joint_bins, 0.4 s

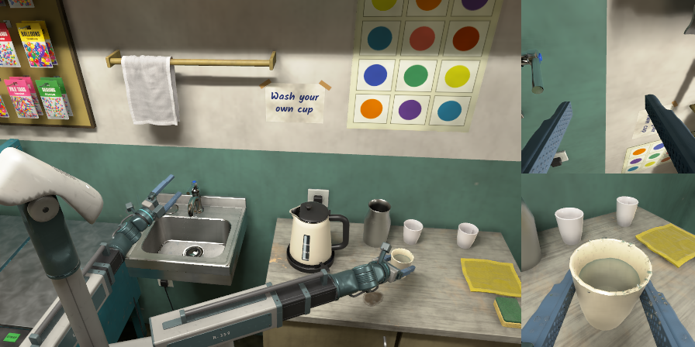R joints 82 64 64 43 -32 133, 236 -882 130, 47 -79 -39, -86 -51 -1, 63. L joints -23 14 52 -57 26 -30, 643 -175 280, 69 -69 23, -17 16 97, 80. Torso joints 555. Camera -656 -270 1130, 83 -14 -54, -19 -98 -3

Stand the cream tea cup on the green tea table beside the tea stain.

127 129 129 122 131 135 167 128 128 128 128 128 128 253 128
